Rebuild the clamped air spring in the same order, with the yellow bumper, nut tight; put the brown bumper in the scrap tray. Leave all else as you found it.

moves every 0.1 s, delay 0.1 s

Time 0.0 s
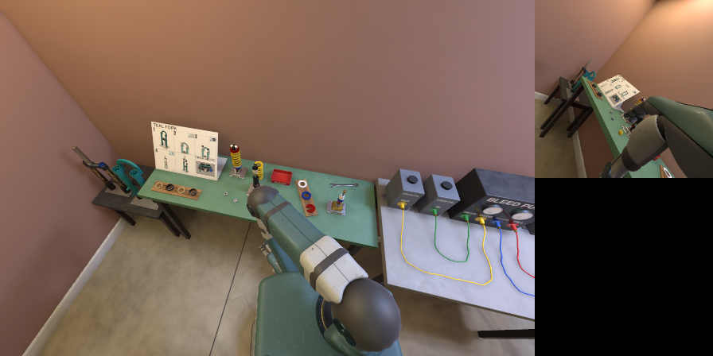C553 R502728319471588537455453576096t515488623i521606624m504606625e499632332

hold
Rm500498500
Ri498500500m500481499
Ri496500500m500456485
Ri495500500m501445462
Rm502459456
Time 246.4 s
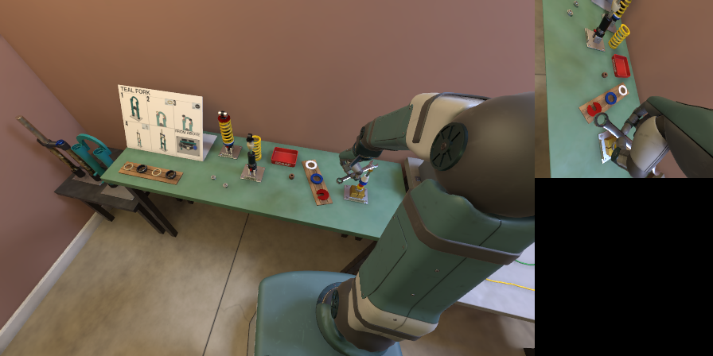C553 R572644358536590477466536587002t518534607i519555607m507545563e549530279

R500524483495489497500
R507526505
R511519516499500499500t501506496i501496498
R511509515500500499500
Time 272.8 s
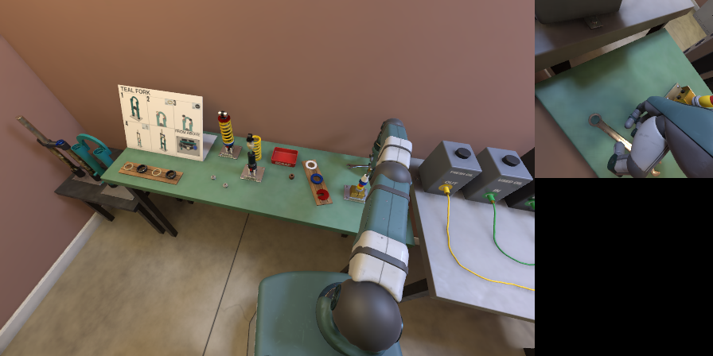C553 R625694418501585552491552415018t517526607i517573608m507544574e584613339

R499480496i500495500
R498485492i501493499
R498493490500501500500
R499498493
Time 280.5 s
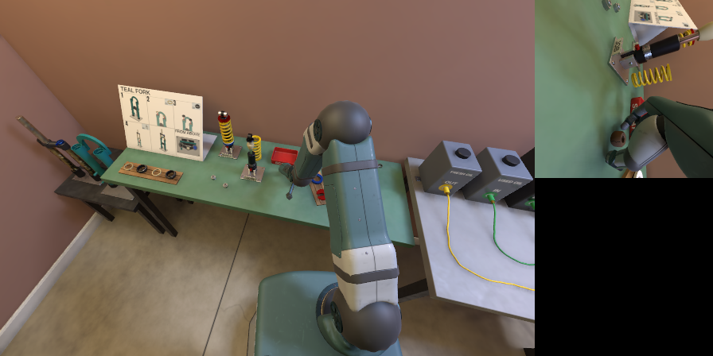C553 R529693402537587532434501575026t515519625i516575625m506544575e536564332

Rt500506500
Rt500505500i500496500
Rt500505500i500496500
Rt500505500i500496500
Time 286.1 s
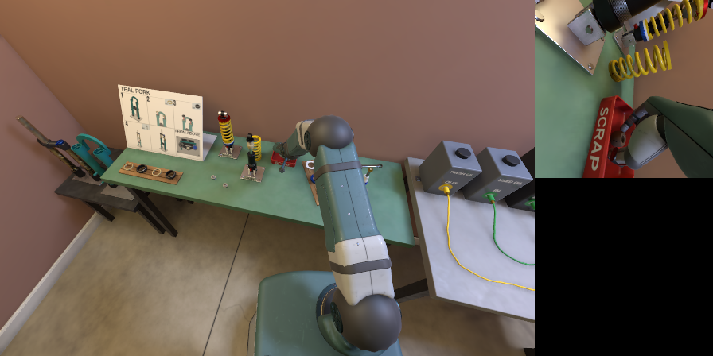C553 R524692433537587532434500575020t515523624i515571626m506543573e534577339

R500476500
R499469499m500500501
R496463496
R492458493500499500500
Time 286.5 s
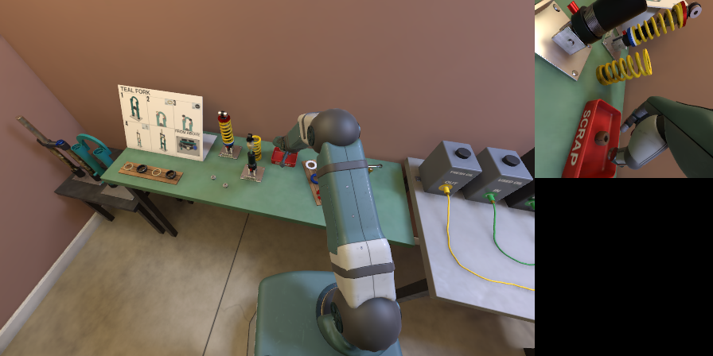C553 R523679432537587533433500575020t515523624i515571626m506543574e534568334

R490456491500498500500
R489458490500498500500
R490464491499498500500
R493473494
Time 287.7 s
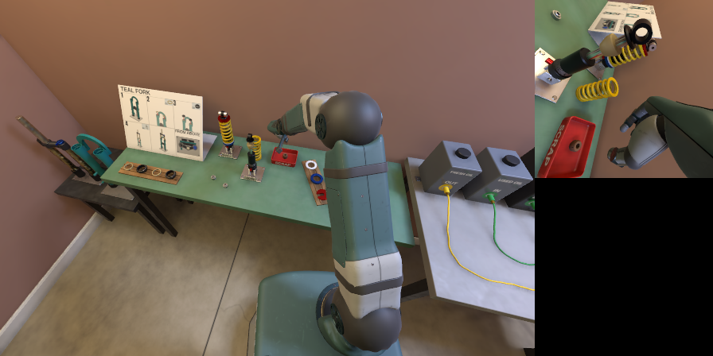C553 R517657427535587533431500572020t515523624i515571626m506543574e534554323

hold
hold
hold
hold
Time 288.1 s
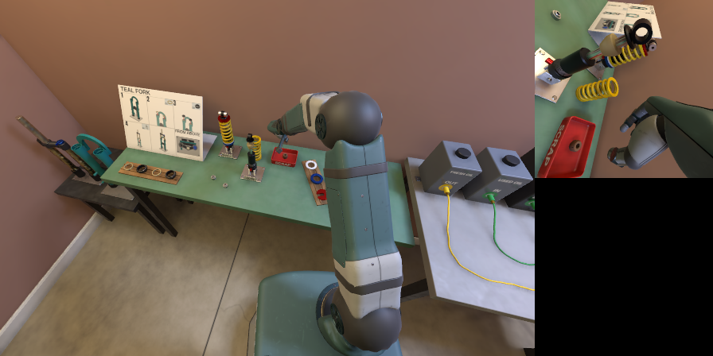C553 R517657427535587533431500572020t515523624i515571626m506543574e534554323

done
